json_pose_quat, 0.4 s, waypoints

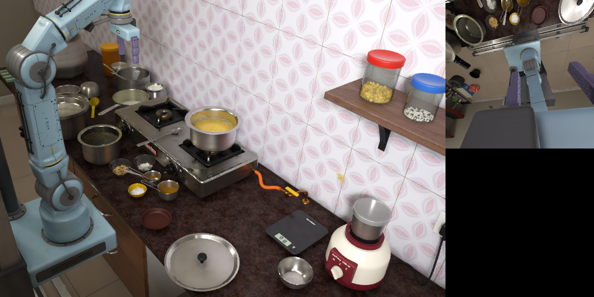R 327 29 596, 0 0 -100, 0 -100 0, 72. Base. Camera -242 -1086 1061, 56 62 -55, 77 -64 6
{"arm": {"position": [0.327, 0.029, 0.596], "rotation": [0.000, -1.000, 0.000, 0.000], "gripper": 0.072}, "base": [0.000, 0.000, 0.000]}

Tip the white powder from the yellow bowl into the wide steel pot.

{"base": [0.000, -0.010, 0.000]}
